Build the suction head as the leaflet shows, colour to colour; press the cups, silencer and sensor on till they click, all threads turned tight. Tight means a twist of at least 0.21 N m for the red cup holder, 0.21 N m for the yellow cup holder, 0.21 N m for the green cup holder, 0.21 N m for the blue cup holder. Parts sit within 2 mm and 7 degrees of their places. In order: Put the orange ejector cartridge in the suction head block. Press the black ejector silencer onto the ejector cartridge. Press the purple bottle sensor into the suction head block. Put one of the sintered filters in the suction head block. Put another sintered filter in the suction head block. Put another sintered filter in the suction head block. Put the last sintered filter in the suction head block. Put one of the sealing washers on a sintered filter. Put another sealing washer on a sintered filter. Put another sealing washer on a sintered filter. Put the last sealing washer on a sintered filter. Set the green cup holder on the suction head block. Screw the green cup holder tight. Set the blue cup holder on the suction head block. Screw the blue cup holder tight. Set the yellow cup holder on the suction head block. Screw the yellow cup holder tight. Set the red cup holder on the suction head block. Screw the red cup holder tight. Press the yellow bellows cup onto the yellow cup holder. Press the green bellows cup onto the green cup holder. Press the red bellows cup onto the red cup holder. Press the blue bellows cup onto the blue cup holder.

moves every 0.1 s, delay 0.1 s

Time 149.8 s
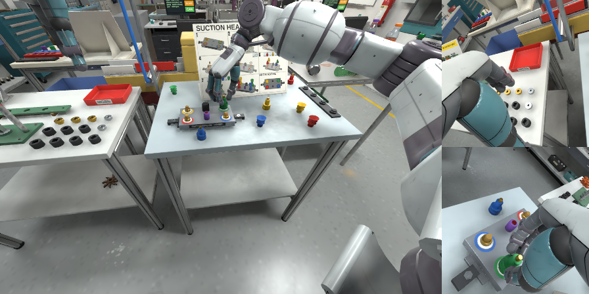C545 R504575390499600501428500430022t521537653i534579654m509579654e609538353 L418529353500600500561500421119t522514652i530370654m506370654e371510242

R498499500499455498500
R499499499499471498500
hold
hold
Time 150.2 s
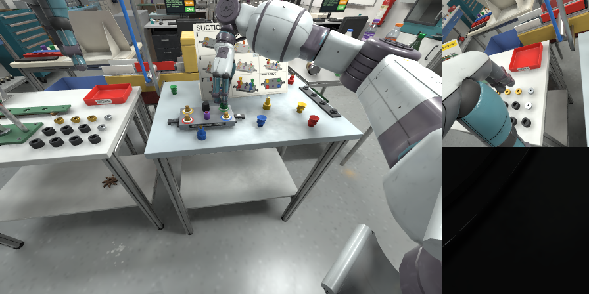C545 R504574390499600500472500404022t521537653i534579654m509579654e598538359 L418529353500600500561500421119t522514652i530370654m506370654e371510242

hold
hold
Rt500504500i500497500m500497500
Rt500506500i500496500m500496500
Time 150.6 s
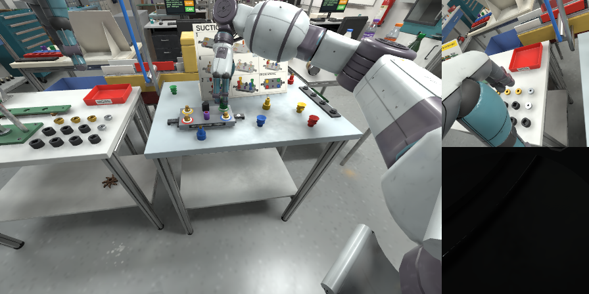C545 R504574390500600500473500404021t521537653i534579654m509579654e597538359 L418529353500600500561500421119t522514652i530370654m506370654e371510242

Ri500496500m500496500
Rt500501500i500496500m500496500
Rt500499499i500496500m500496500
Rt501504499i499500500m500500499
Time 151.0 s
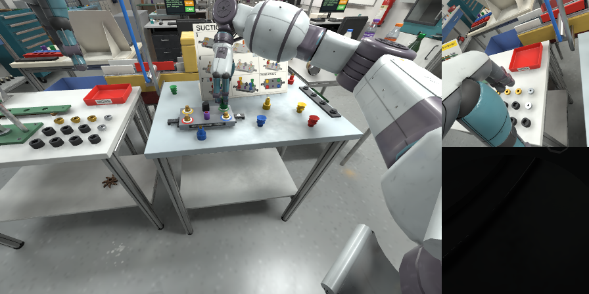C545 R504574390501600500473500404013t521541654i534574654m509574654e597538359 L418529353500600500561500421119t522514652i530370654m506370654e371510242

Rt502514496i499496498m500496498
Rt503524492i498492497m499492496
Rt503531488i498488495m499488495
hold
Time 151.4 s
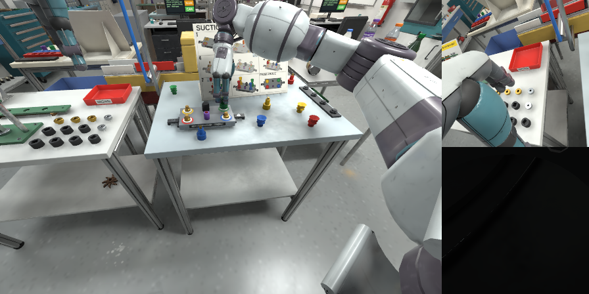C545 R504574390501600500473500404008t521544653i533572654m508572653e597538359 L418529353500600500561500421119t522514652i530370654m506370654e371510242

R500499499500509500500t503528489i498488495
R500499499501526500500i498489496
R500499499501543500500t503526490m500491496e539497483
R501499499501553501500t503525491
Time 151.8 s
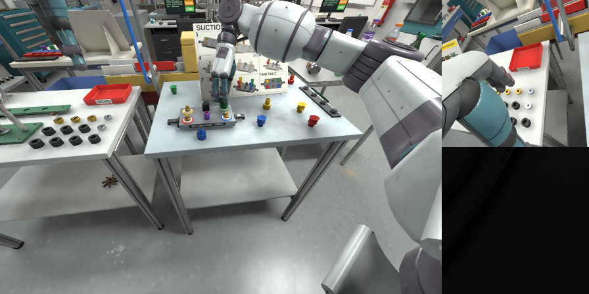C545 R504574390502600501445501417007t521544653i534572653m508572653e605538356 L418529353500600500561500421119t522514652i530370654m506370654e371510242

R501499499501557502500t503524491i498490496
R501499499501557502500t503523492i498491497m499492496
R500499499500554502500t503522492
R500499499500550502500t502521493
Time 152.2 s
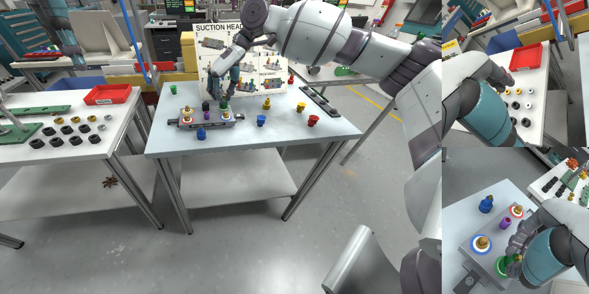C545 R504574390502600500402502478007t521544653i534572654m508572653e623537345 L418529353500600500561500421119t522514652i530370654m506370654e370510242

R499499499501547502500t502520493i498491497m500493497e529493479
R499499499501544502500
R499499500501542501500
R499500500501542501500
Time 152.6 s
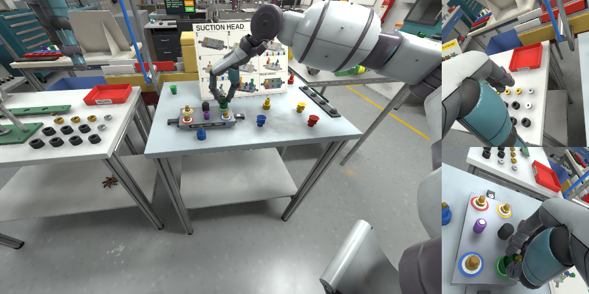C545 R504575389501600499408501539007t520544653i534572654m508572653e632535338 L418529353500600500561500421119t522514652i530370654m506370654e371510242

R499499500501542501500t503519494i498492497
R499499500501542501500t503518494
R499500500501544500500
R498500500501547499500m500494497
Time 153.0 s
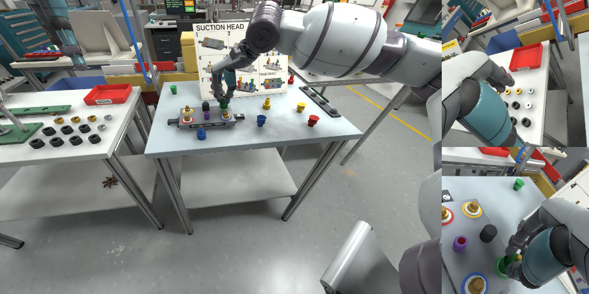C545 R504575389500600499445501584007t520544653i534572654m508572653e630536340 L418529353500600500561500421119t522514652i530370654m506370654e371510242

R498500501501549499500e465496526
R498500501501549499500
R499499501501545499500
R499499501501529498500
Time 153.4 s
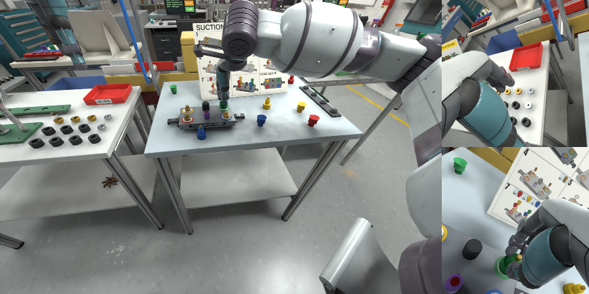C545 R504574389499600500507500600007t520544653i534572654m508572653e617534349 L418528353500600500561500421119t522514652i530370654m506370654e371510242

R500499501500512498500
hold
hold
R500499501500500499500
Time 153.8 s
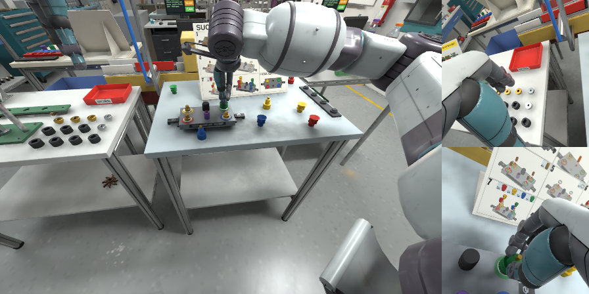C545 R504574389500600500518500598007t520544653i534572654m508572653e613534351 L418528353500600500561500421119t522514652i530370654m506370654e371510242

hold
Rt502509497i499496498m500496498
R501499501500498500500t501500500i500500501m500499500
R501499501500497500500t500499500i500501500m500501500
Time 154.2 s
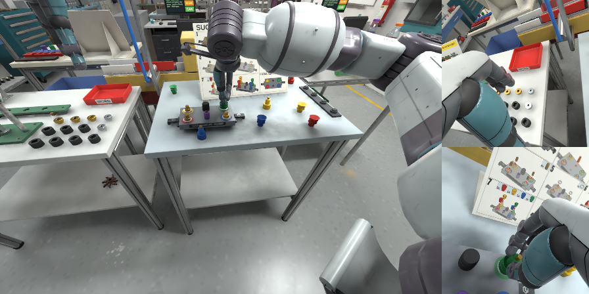C545 R504574389500600501517499598009t520543653i534572654m508572653e613534351 L418528353500600500561500421119t522514652i530370654m506370654e371510242

R500499501500496499500
R500500501499494499500t500500499i500501500m500502500
R500500500499491500500i500501500m500502500
R501500500500483500500t500497500i500504500m500505500
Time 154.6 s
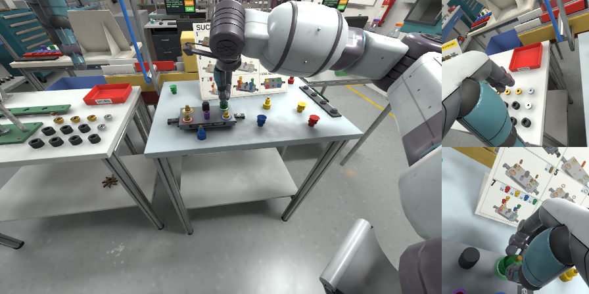C545 R504574389501600500509500600013t520541653i534574654m508574653e615535350 L418528353500600500561500421119t522514652i530370654m506370654e371510242

R501500500500470500500t500497500m500504500
R501500500500459500500t500497500i500502500m500502500e536499476
R502500500499453501500t500497500i500501500
R502499501499452501500t501498500i500501500
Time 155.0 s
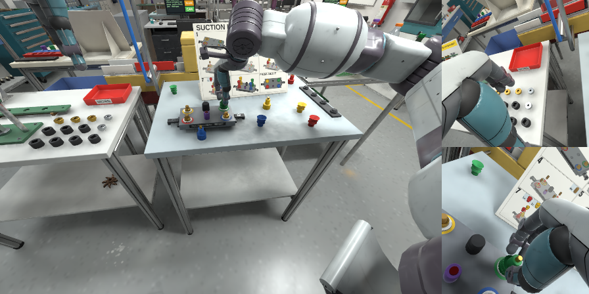C545 R503575389502600500461501592019t520538653i534577654m508578653e626535343 L418529353500600500561500421119t522514652i530370654m506370654e371510242

R502501501499454501500m500501501
R501500501499456502500i500501500
R500500501499457502500i500501501
R500500501499457501500
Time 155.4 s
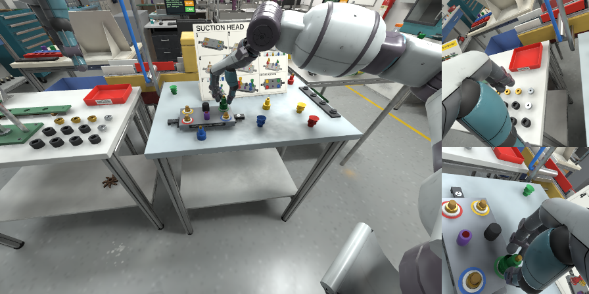C545 R504575389501600501415501552022t521537653i534578654m508579654e632536338 L418529353500600500561500421119t522514652i530370654m506370654e371510242

R500500501499457501500
R500501501499457500500e486499512
R499500502499456500500
R499499502499453500500
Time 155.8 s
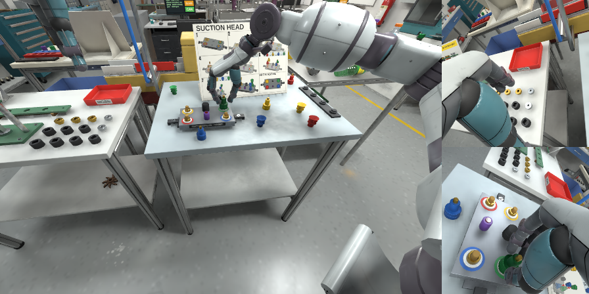C545 R504574390501600502400501495022t521537653i534579655m508579654e627536342 L418529353500600500561500421119t522514652i530370654m506370654e371510242

R499501500498449499500
R499501500498445499500e453503530
R498501500498444499500
R498499501499446499500e447499528
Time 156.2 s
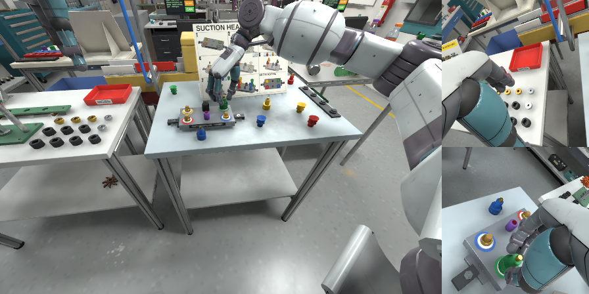C545 R504575390499600501428500430022t521537653i534579655m508579654e612538352 L418529353500600500561500421119t522514652i530370654m506370654e371510242

R498500500499450498500
R499499500499462498500
R499500499499480498500
hold
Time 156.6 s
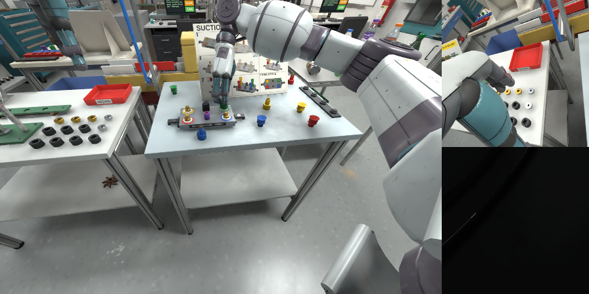C545 R504574390499600500472500404022t521537653i534579655m508579654e598538359 L418529353500600500561500421119t522514652i530370654m506370654e371510242

hold
hold
Rt500501500i500497499m501499500
Rt500504500i500494499m501496500
